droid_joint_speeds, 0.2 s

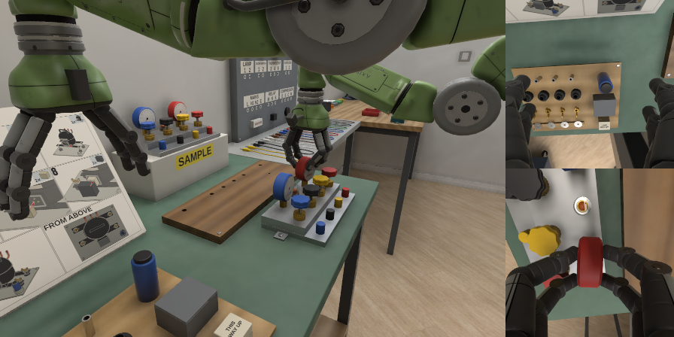R joints -5 -4 23 94 120 148 126, 456 -169 76, 0 0 -100, 100 -3 1, 20, tips 18 -17 145, 18 19 146, -18 16 145, -18 -19 146. L joints 16 -2 70 41 124 142 -161, 529 323 179, 0 0 -100, 0 -100 0, 126, tips 18 74 147, 18 -74 147, -18 -74 147, -18 74 147. Torso joints 829. Base. Camera 156 473 323, 55 -76 -35, -81 -59 0

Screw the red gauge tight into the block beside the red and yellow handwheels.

[0.03, 0.16, -0.31, 0.20, -0.07, 0.13, 1.76, 0.96, 0.000, 0.000, 0.000, 0.000, 0.000, 0.000, 0.000, 0.000, 0.000, 0.000, 0.000, 0.000, 0.00, 0.00, 0.00, 0.00, 0.00, 0.00, 0.00, 0.00, 0.000, 0.000, 0.000, 0.000, 0.000, 0.000, 0.000, 0.000, 0.000, 0.000, 0.000, 0.000, 0.000, 0.000, 0.000, 0.00]
